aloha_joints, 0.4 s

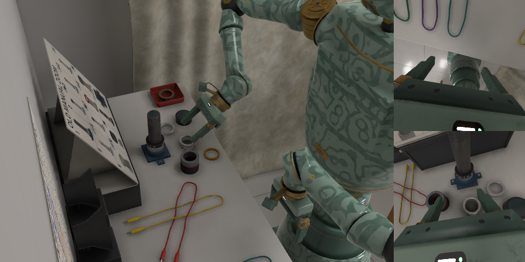R joints 74 68 -118 128 12 -72 -54, 428 -306 892, 76 -4 -64, -5 -100 0, 80. L joints 76 40 -94 125 100 -103 118, 342 136 918, 0 0 -100, 0 -100 0, 110. Torso joints 371. Base. Camera 849 671 1874, -31 -67 -68, -92 40 2
[1.320, 0.697, -1.639, 2.175, 1.747, -1.795, 2.063, 1.00, 1.285, 1.194, -2.057, 2.236, 0.201, -1.253, -0.942, 0.73, 0.371, 0.000, 0.000, 0.000]

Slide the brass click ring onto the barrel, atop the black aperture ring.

[1.320, 0.697, -1.639, 2.175, 1.747, -1.795, 2.064, 1.00, 1.056, 1.077, -2.084, 2.326, 0.113, -1.591, -0.717, 0.73, 0.370, 0.000, 0.000, 0.000]
